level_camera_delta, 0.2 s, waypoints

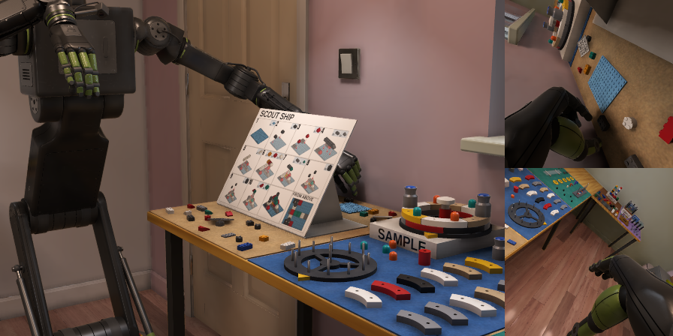R -352 69 1342, 0 100 0, 57 0 -82, 96, tips 15 -12 123, 21 106 124, 4 106 125, -13 107 122, -28 104 102. L 273 384 1803, 42 88 22, -48 1 88, 17, tips 15 -24 125, 15 -69 126, 6 -44 75, -10 -40 66, -22 -39 59. Base. Camera 416, 0 17 98, 100 1 0

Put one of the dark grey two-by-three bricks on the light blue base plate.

R500500500 L500502495493492512500t500500500i500500500m500500500r500500500l501500501 B500500500
